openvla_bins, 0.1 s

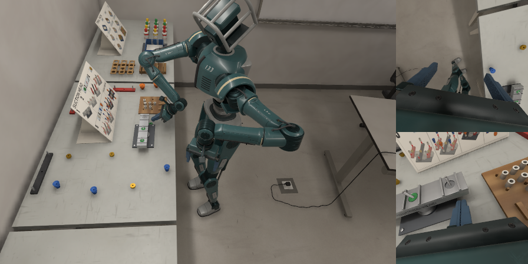R -267 -78 1542, -82 37 44, 6 -71 70, 0. L 16 135 1094, -8 69 72, -93 -30 19, 110. Base. Camera 1970, 7 -69 -72

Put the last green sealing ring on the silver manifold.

124 130 130 128 128 128 12 128 128 128 128 128 128 255 128 128 128
